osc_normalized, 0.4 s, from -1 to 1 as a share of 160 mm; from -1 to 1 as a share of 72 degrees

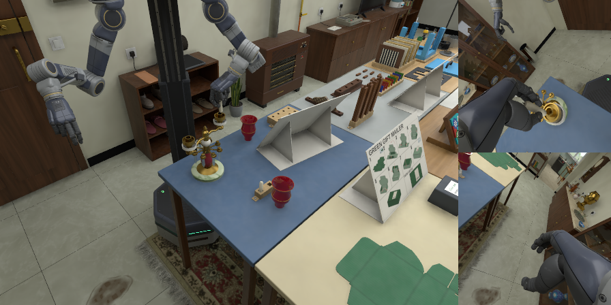R 435 -388 307, 1 1 -100, 93 38 1, 60, tips 15 9 124, 24 84 125, 6 84 125, -10 40 66, -21 39 59. L 312 159 307, 1 1 -100, -19 98 1, 7, tips 15 -35 124, 24 -57 125, 5 -58 125, -10 -42 56, -22 -42 50. Base. Camera 1386 -27 917, -76 16 -63, 20 98 0

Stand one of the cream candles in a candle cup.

[0.000, 0.000, 0.000, 0.000, 0.000, 0.000, -0.26, 0.000, 0.000, 0.000, 0.000, 0.000, 0.000, 0.000, 0.000, 0.000, 0.000, 0.000, 0.000, 0.000, 0.000, 0.000, -0.034, -0.024, -0.024, -0.004, 0.003, -0.034, 1.00, 0.000, 0.000, 0.000, 0.000, 0.000, 0.000, 0.000, 0.000, 0.000, 0.000, 0.000, 0.000, 0.000, 0.000, 0.000, 0.000, 0.000, 0.000]
